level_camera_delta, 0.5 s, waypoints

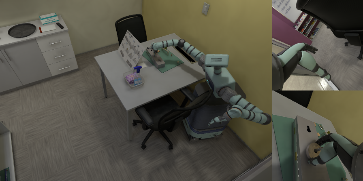R 252 1357 1766, 0 100 0, 40 0 92, 52, tips 11 6 105, 20 71 105, 5 71 106. L 649 1265 762, 0 100 0, 99 0 16, 81, tips 13 10 103, 18 -89 104, 3 -89 105. Base. Camera 1440, 2 75 66, 100 -2 0

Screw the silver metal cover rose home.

R499498500499439500512t501495500i500506500m500506500 L500500500 B500500500
